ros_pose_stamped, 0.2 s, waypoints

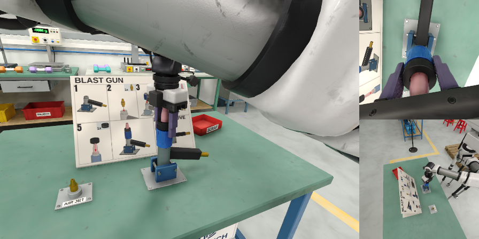R 629 43 159, 1 -1 -100, -96 -28 0, 45. Base. Camera 218 242 373, 80 -47 -37, -49 -87 6
pose: {position: {x: 0.6290, y: 0.0432, z: 0.1587}, orientation: {x: 0.800, y: -0.600, z: 0.006, w: 0.003}}
gripper: {position: 0.0453}
base: {forward: 0.0000, left: 0.0000, turn_left: 0.000}

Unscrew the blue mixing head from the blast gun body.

pose: {position: {x: 0.6272, y: 0.0463, z: 0.1627}, orientation: {x: 0.928, y: -0.373, z: 0.003, w: 0.004}}
gripper: {position: 0.0353}
base: {forward: -0.0001, left: 0.0000, turn_left: 0.000}
